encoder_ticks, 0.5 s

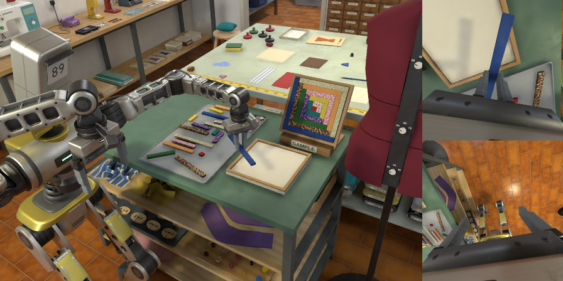R joints 150 17 -120 79 -34 98 -131, 394 -86 369, 0 0 -100, 0 -100 0, 110. L joints 111 78 -110 85 94 -91 -29, 413 500 93, 0 0 -100, -57 -82 0, 18. Torso joints 321. Base. Camera 1042 -502 927, -50 66 -56, 82 56 -8
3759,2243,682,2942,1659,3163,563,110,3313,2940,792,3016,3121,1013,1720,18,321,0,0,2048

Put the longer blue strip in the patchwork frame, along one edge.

3759,2243,682,2942,1659,3163,562,110,3306,2791,744,2879,3183,1056,1949,0,321,0,0,2048
